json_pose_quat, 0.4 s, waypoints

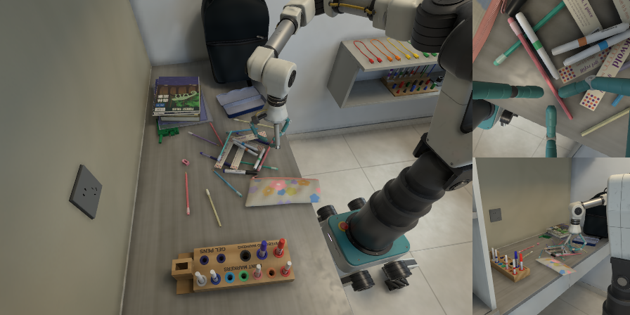R 389 -289 17, 3 4 -100, -12 -99 -4, 23, tips 0 -18 167, 15 9 167, -16 9 167. Base. Camera 622 250 697, -12 -60 -79, -97 23 -3
{"arm": {"position": [0.389, -0.289, 0.017], "rotation": [0.020, -0.998, 0.059, -0.016], "gripper": 0.023, "thumb": [0.000, -0.018, 0.167], "index": [0.015, 0.009, 0.167], "middle": [-0.016, 0.009, 0.167]}, "base": [0.000, 0.000, 0.000]}

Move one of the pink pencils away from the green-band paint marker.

{"arm": {"position": [0.390, -0.287, -0.018], "rotation": [0.020, -0.998, 0.064, -0.014], "gripper": 0.024, "thumb": [0.000, -0.018, 0.168], "index": [0.016, 0.009, 0.167]}}
